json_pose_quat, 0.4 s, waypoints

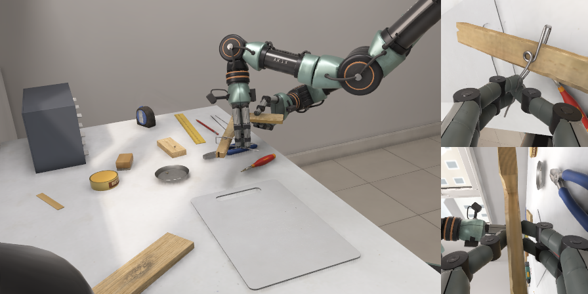R 586 101 856, 30 95 1, 1 0 -100, 9, tips 0 -13 145, 12 13 146, -12 13 147. L 555 306 861, -19 37 -91, 38 -83 -41, 0, tips 0 5 145, 12 1 144, -12 -6 147. Camera 149 1296 1302, 39 -83 -39, -91 -41 -6
{"right": {"position": [0.586, 0.101, 0.856], "rotation": [0.701, -0.697, 0.106, -0.111], "gripper": 0.009, "thumb": [0.000, -0.013, 0.145], "index": [0.012, 0.013, 0.146], "middle": [-0.012, 0.013, 0.147]}, "left": {"position": [0.555, 0.306, 0.861], "rotation": [0.205, -0.954, -0.211, 0.053], "gripper": 0.000, "thumb": [0.000, 0.005, 0.145], "index": [0.012, 0.001, 0.144], "middle": [-0.012, -0.006, 0.147]}}

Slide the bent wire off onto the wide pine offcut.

{"right": {"position": [0.586, 0.098, 0.856], "rotation": [0.700, -0.697, 0.106, -0.111], "gripper": 0.000, "thumb": [0.000, 0.011, 0.132], "index": [0.012, -0.006, 0.138], "middle": [-0.012, -0.010, 0.136]}, "left": {"position": [0.555, 0.318, 0.861], "rotation": [0.203, -0.955, -0.212, 0.050], "thumb": [0.000, -0.016, 0.133], "index": [0.012, 0.014, 0.137], "middle": [-0.012, 0.015, 0.136]}}
